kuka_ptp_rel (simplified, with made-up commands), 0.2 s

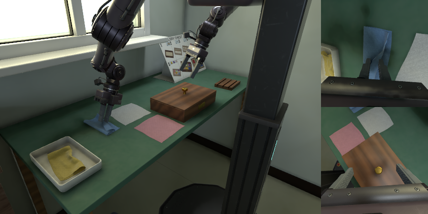R joints 11 80 -69 130 -16 -26 48, 274 -182 183, 27 38 -88, 82 -57 0, 110. L joints 36 11 -61 46 -57 -67 96, 466 182 30, 2 42 -91, -4 -90 -43, 20. Torso joints 890. Base. Camera -196 668 482, 53 -72 -45, -81 -59 0

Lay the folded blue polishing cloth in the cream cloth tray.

L: PTP_REL {A1 -0.01, A2 -0.28, A3 0.30, A4 0.07, A5 -0.35, A6 -0.43, A7 0.24}
